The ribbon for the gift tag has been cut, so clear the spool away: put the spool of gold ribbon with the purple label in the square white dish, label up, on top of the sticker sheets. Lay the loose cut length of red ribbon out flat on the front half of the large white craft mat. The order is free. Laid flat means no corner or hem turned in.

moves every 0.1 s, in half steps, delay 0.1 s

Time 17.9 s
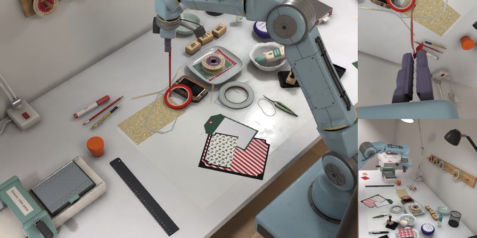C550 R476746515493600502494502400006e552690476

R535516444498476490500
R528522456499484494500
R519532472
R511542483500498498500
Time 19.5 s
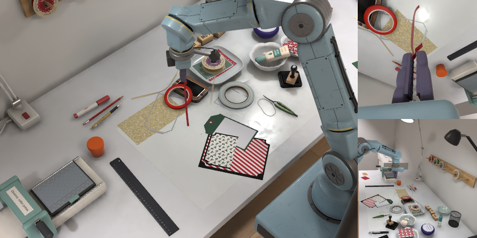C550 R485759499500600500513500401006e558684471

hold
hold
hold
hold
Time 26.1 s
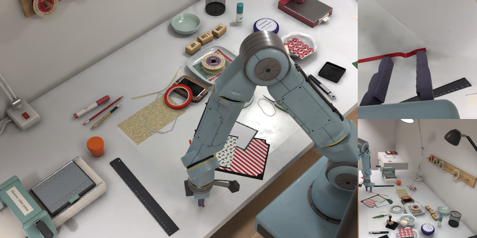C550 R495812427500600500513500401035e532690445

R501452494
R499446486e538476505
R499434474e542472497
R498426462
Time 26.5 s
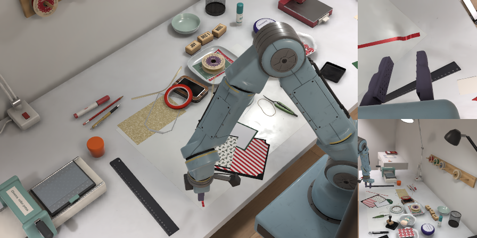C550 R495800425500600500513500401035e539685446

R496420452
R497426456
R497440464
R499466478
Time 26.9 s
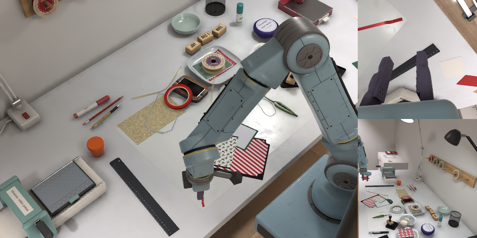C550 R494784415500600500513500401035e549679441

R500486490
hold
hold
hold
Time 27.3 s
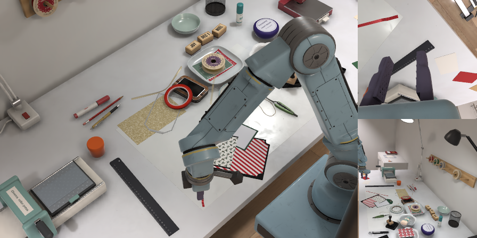C550 R494781413500600500513500401035e551677440

hold
hold
hold
hold
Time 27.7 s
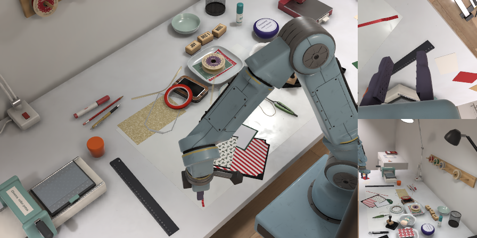C550 R494781413500600500513500401035e551677440

hold
hold
hold
hold
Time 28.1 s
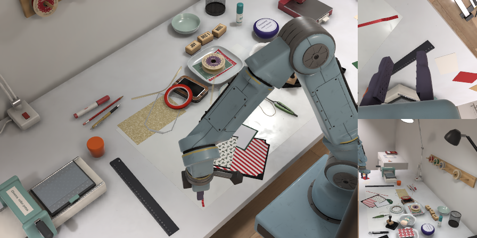C550 R494781413500600500513500401035e551677440

done
